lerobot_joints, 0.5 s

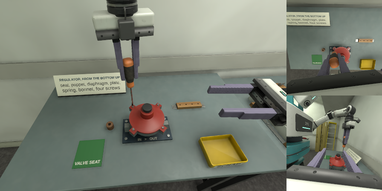R joints 5 66 -6 105 155 -74 97, 375 -201 239, 0 100 0, 100 0 0, 71. L joints 131 11 -117 80 -48 83 70, 468 44 254, 0 0 -100, 24 -97 0, 29. Torso joints 368. Base. Head 0 46. Camera 151 0 488, 70 0 -72, 0 -100 0
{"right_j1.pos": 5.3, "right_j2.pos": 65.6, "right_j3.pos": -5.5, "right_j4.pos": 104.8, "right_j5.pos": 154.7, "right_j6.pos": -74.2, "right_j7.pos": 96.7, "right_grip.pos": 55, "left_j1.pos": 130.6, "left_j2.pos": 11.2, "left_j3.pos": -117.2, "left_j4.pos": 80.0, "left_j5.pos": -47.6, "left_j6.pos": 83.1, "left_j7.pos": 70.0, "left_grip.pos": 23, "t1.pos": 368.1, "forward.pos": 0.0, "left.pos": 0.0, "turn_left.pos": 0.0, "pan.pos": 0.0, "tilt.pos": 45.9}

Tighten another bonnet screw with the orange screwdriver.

{"right_j1.pos": 5.3, "right_j2.pos": 65.7, "right_j3.pos": -5.5, "right_j4.pos": 104.8, "right_j5.pos": 154.7, "right_j6.pos": -74.2, "right_j7.pos": 96.7, "right_grip.pos": 55, "left_j1.pos": 136.8, "left_j2.pos": 7.1, "left_j3.pos": -127.5, "left_j4.pos": 80.6, "left_j5.pos": -37.7, "left_j6.pos": 77.1, "left_j7.pos": 119.2, "left_grip.pos": 0, "t1.pos": 368.3, "forward.pos": 0.0, "left.pos": 0.0, "turn_left.pos": 0.0, "pan.pos": -0.2, "tilt.pos": 45.8}
